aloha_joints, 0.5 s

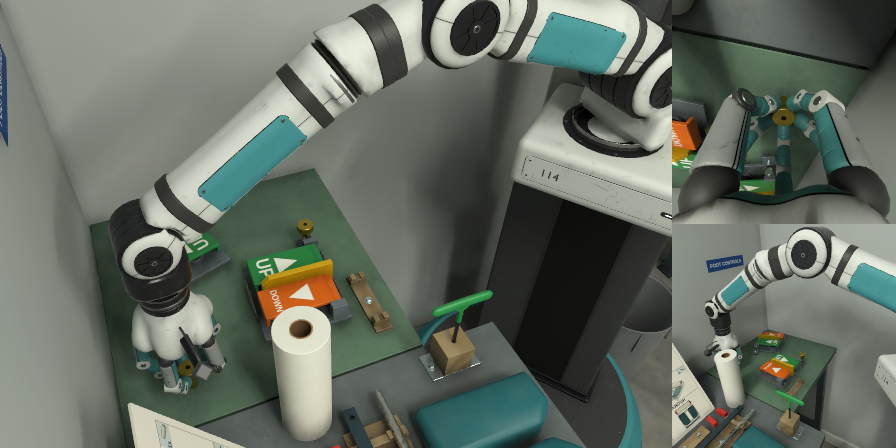R joints 32 60 63 0 57 46, 640 -366 43, -1 1 -100, 20 -98 -1, 22, tips 0 -19 146, 18 -6 146, 11 15 146, -12 15 146, -18 -6 145. Torso joints 678. Base. Camera 918 59 754, -61 -40 -69, -54 84 0
[0.564, 1.053, 1.099, 0.002, 0.994, 0.802, 0.14, 0.000, -0.019, 0.146, 0.018, -0.006, 0.146, 0.011, 0.015, 0.146, -0.012, 0.015, 0.146, -0.018, -0.006, 0.145, 0.678, 0.000, 0.000, 0.000]

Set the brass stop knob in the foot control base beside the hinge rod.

[0.569, 1.023, 1.114, 0.011, 1.008, 0.774, 0.05, 0.000, -0.007, 0.139, -0.001, 0.000, 0.134, 0.000, 0.000, 0.135, 0.000, 0.000, 0.135, 0.000, 0.000, 0.135, 0.678, 0.000, 0.000, 0.000]
